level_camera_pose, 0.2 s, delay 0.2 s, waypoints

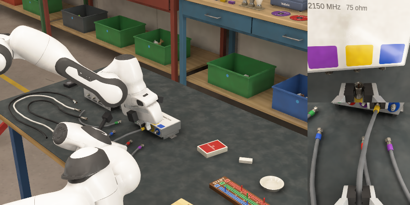R -185 927 1571, 46 57 68, 83 0 -56, 6. L -60 915 1688, 22 98 -2, 65 -16 -74, 12. Camera 968, -1 44 90, 100 3 0
R454732643546557568583500444006 L485729672522598498565484426012

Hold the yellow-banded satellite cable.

R456733642543559568585500447004 L485732673528596491564474427007
